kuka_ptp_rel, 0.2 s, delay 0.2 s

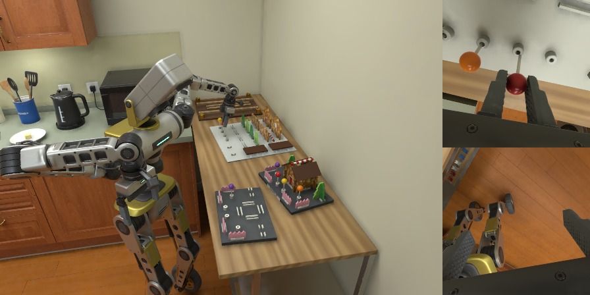R joints 8 121 17 122 -50 93 -144, 287 -319 302, 0 0 -100, 0 -100 0, 110. L joints 69 130 -94 87 -75 85 -2, 24 639 93, -18 -17 -97, 70 -71 0, 23. Torso joints 470. Base. Camera 850 -803 914, -44 74 -51, 87 49 -3

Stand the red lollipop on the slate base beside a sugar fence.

R: PTP_REL {A1 -0.05, A2 0.06, A3 0.05, A4 0.05, A5 0.03, A6 -0.06, A7 0.06}
L: PTP_REL {A1 -1.57, A2 1.38, A3 3.10, A4 8.90, A5 0.66, A6 -0.23, A7 7.23}
L: GRIP(19.4)
